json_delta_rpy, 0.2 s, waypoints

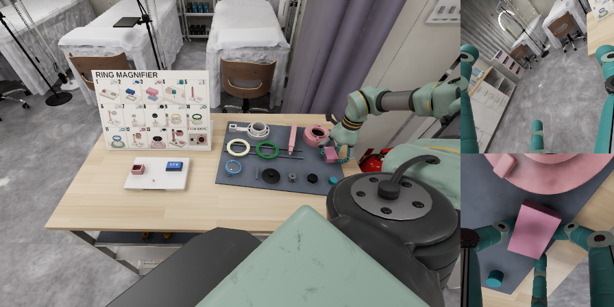R 224 -685 827, 0 0 -100, -74 -67 0, 47, tips 0 -36 147, 21 15 144, -25 20 145. L 258 474 1122, 96 -27 -10, -28 -94 -19, 142, tips 0 82 147, 71 -41 147, -71 -41 147. Base. Head -40 49. Camera 81 -52 1424, 50 -42 -75, -64 -77 0

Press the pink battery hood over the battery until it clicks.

{"right": {"position": {"x": 0.1, "y": 0.0, "z": 0.0}, "grip": 0.23, "thumb": {"thumb_x": 0.0, "thumb_y": 17.0, "thumb_z": -5.6}, "index": {"index_x": -1.0, "index_y": -7.0, "index_z": -1.0}, "middle": {"middle_x": 9.0, "middle_y": -19.0, "middle_z": -5.0}}, "left": {"position": {"x": -0.1, "y": 0.0, "z": 0.0}}}
